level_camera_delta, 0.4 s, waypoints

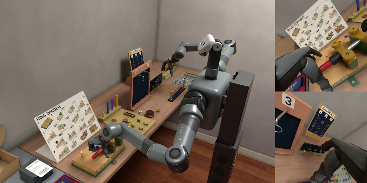R 268 853 1965, -1 100 0, -50 -1 87, 96, tips 17 -11 122, 29 104 124, 6 105 125, -13 40 67. L -176 975 1133, 1 100 1, 86 0 -52, 71, tips 17 13 122, 29 -105 124, 6 -44 75, -13 -40 67. Base. Camera 1069, 2 47 88, 100 -4 0

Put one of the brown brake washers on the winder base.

R500500500500500500499t500500500i500500500m500500500r500500499 L500491501500500500498t500497501i499503501m500500501r500500500 B500500500
